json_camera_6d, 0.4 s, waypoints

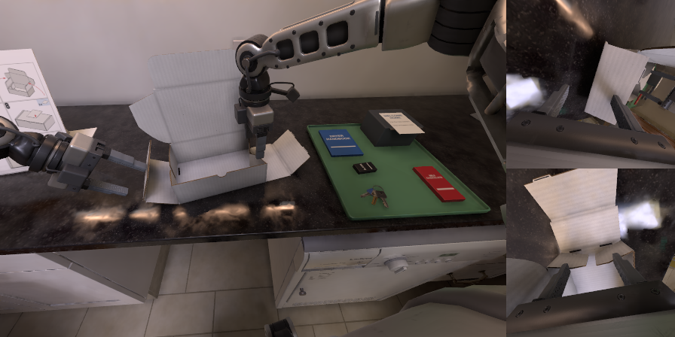R 3 -67 505, -1 69 73, 32 69 -65, 79. L -284 24 438, 64 35 68, 68 -67 -30, 78. Base. Head -15 46. Camera 395, 0 -70 -72
{"right": {"position": [0.003, -0.067, 0.505], "rotation": [0.947, -0.227, 0.228, 0.322, 0.691, -0.647], "gripper": 0.079}, "left": {"position": [-0.284, 0.024, 0.438], "rotation": [-0.348, -0.656, 0.669, 0.685, -0.666, -0.297], "gripper": 0.078}, "base": [0.000, 0.000, 0.000], "head": [-0.267, 0.801]}

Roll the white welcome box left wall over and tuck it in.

{"right": {"position": [0.005, -0.052, 0.519], "rotation": [0.948, -0.228, 0.223, 0.319, 0.676, -0.664], "gripper": 0.080}, "left": {"position": [-0.216, -0.006, 0.453], "rotation": [-0.319, -0.684, 0.656, 0.551, -0.697, -0.459], "gripper": 0.064}, "base": [0.000, 0.000, 0.000], "head": [-0.265, 0.800]}
